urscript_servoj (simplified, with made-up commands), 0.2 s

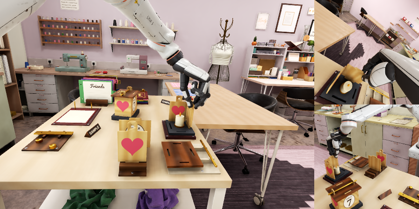R joints 25 44 64 -62 70 66, 699 -423 983, 2 -7 -100, -2 -100 7, 0, tips 21 57 176, 34 77 178, 9 78 178, -15 60 80, -31 60 72. Torso joints 505. Base. Camera 14 -219 1194, 95 -8 -31, -6 -100 5
servoj([0.4401, 0.7757, 1.1174, -1.0765, 1.2199, 1.1452])
rq_move(255)
set_thumb([0.021, 0.057, 0.176])
set_index([0.034, 0.077, 0.178])
set_middle([0.009, 0.078, 0.178])
set_ring([-0.015, 0.060, 0.080])
set_little([-0.031, 0.060, 0.072])
set_torso([0.505])
set_base([0.000, 0.000, 0.0000])

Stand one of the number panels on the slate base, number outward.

servoj([0.4392, 0.7823, 1.1289, -1.0792, 1.2024, 1.1674])
rq_move(254)
set_thumb([0.023, 0.076, 0.170])
set_index([0.032, 0.067, 0.174])
set_middle([0.008, 0.069, 0.174])
set_ring([-0.015, 0.061, 0.079])
